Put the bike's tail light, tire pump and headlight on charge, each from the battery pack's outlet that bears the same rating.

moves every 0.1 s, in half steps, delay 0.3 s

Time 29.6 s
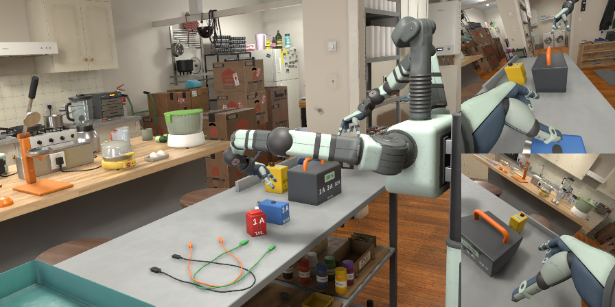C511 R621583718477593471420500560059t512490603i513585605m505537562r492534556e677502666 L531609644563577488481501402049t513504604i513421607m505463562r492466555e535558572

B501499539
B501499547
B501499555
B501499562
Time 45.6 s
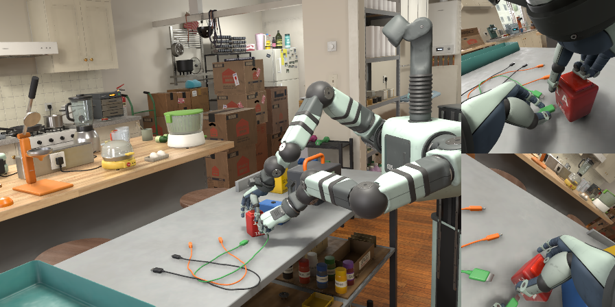C511 R506625605484597480447509584045t513500604i513578605m506536560r492534556e570529614 L518633590476580555592499540003t514472604i513450606m505462553r491464547e577587511

Rt500503500i500497500m500502508r499500500
Rt500506500i500493500m499501504r500500499 L497502502498500501500
Rm499501503 L495502504
Rt500505500i500493500m499500504 L495502504500500503500
Rt500500501i500494500 L497500502
Ri500494500r500500502
Rt500501500i500495500
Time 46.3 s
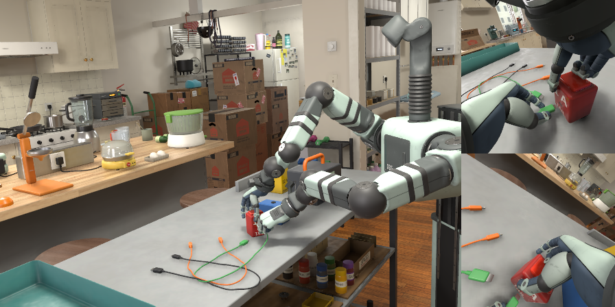C511 R506625605485597479447510584038t513503604i513570605m505537557r492534553e570529615 L517633591475580555592501540003t514472604i513450606m505462553r491464547e577587511

Rt500499500i500495500m500500506
Ri500495500
Rt500501500i499500500
Rt500518500i501486498m500500505r500500501
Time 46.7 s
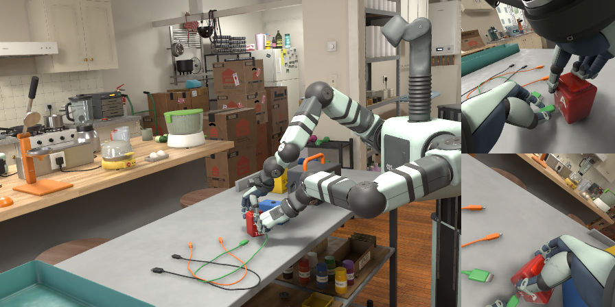C511 R506625605485597479447510584036t513501605i513564605m505537556r492534553e570529615 L517633591475580555592501540003t514472604i513450606m505462553r491464547e577586511

Rt502534496i504471491m500500503r500501499
Rt503545490i506462483m500500501r500500498
Rm500500499r500500498
Rt502544489m500500499r500500498
Ri505465483r500501498
R510532490m500499499r500501498
